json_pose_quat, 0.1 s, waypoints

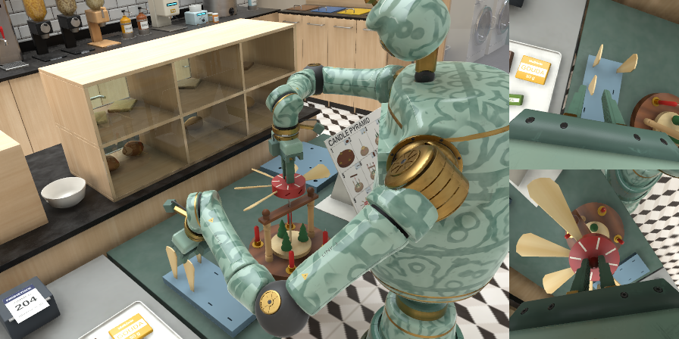R 360 -99 267, -1 -1 -100, -54 84 0, 17. L 565 132 159, 42 -27 -87, -49 -87 4, 30. Base. Camera 129 901 853, 27 -84 -48, -96 -27 -7
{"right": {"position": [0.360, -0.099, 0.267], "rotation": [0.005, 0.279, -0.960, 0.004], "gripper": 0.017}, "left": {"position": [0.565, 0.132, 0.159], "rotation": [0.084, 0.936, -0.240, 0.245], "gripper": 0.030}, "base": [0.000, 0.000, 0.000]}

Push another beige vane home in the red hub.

{"right": {"rotation": [0.005, 0.281, -0.960, 0.004], "gripper": 0.000}, "left": {"position": [0.567, 0.131, 0.152], "rotation": [0.064, 0.934, -0.246, 0.252]}, "base": [0.000, 0.000, 0.001]}
